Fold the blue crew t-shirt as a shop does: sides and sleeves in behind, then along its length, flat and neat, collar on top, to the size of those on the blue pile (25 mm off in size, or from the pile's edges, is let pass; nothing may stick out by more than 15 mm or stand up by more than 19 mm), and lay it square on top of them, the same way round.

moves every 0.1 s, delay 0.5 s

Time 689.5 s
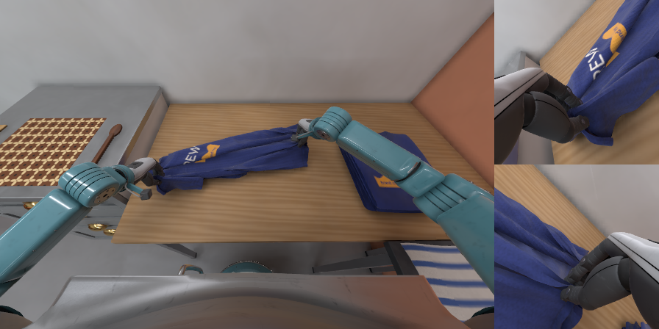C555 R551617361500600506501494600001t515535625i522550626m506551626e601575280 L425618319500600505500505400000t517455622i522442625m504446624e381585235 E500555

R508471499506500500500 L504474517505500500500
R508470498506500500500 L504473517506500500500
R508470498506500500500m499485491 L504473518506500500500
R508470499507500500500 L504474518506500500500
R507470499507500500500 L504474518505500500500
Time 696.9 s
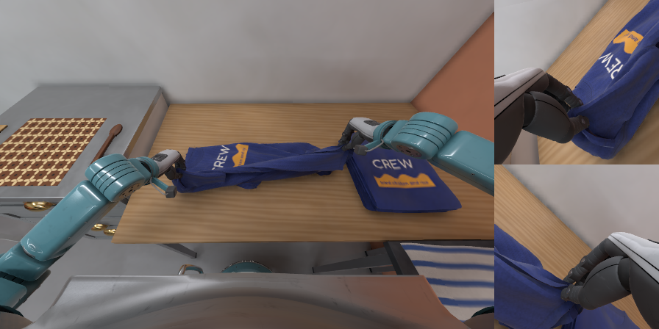C555 R578601340500599516500484599000t515535625i522551626m504550626e627559254 L445614319500600508488508401000t517455622i522442625m504446624e388592245 E500555

R502510501498500500500 L502515496497501500500
R502510501498500500500 L502513497498502500500
R501506501 L501508498
hold
hold
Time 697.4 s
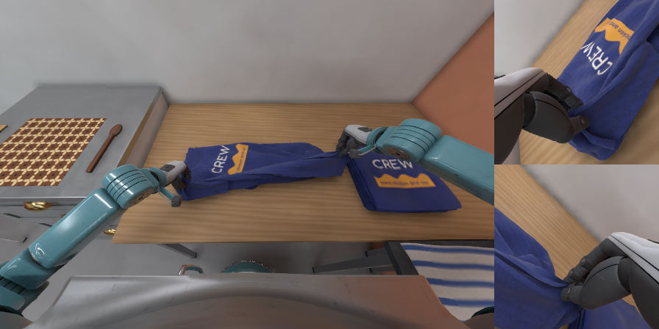C555 R579608340500599511501489599000t515535625i522550626m505550626e626561255 L447625316500600502484502401000t517455622i522442625m504446624e389593243 E500555

R500500500 L500500500
hold
hold
hold
Re500496502 L500501500
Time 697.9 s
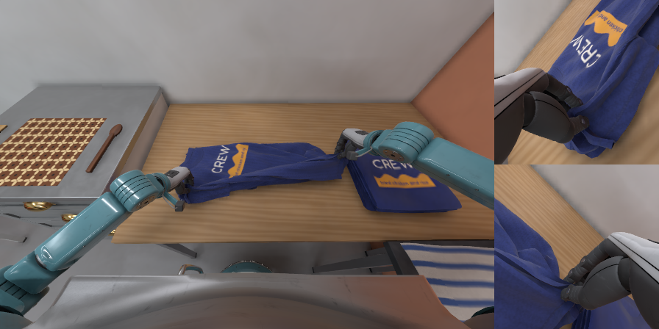C555 R579612341500600509501491600000t515535625i522550626m505550626e626562255 L447629315500600500482500402000t517455622i522442625m504446624e390593242 E500555

R500501500e500495501 Le500496500
Re498495500 Le500493499
Re497495499 Le502491497
Re496494499 Le503490495
Re496492499 L500501500e503488495
Re495491499 Le504486495
Re495490498 Le504485494
Re494490498 Le505484494
Re494489499 Le506484494
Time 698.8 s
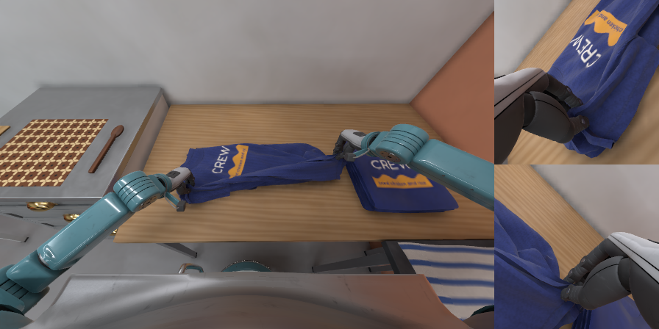C555 R579615342500600509501491600000t515535625i522550626m505550626e625563256 L447632316500600500482500402000t517455622i522442625m504446624e390593242 E500555

R500501500e493489499 Le506483495
Re493489499 Le506483495
Re493489499 Le506483496
Re493489499 Le506484496
Re493489499 Le506484497
